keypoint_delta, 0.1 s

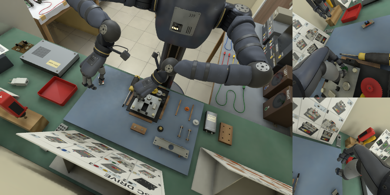R -151 545 402, 1 100 0, -71 1 -70, 20, tips 15 30 124, 24 64 125, 6 65 125, -10 40 66, -21 39 60. L 34 648 423, -5 100 2, 92 4 39, 1, tips 15 -33 124, 16 -54 126, 6 -44 65, -10 -42 58, -22 -41 52. Camera 708, 9 84 54, 99 -10 0

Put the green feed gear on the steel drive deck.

R501500500502500503496500496t500500500i500500500m500500501r500500499l500500499 L501505500495500498504500501t502492498i501508498m500500500r500500500l501501501
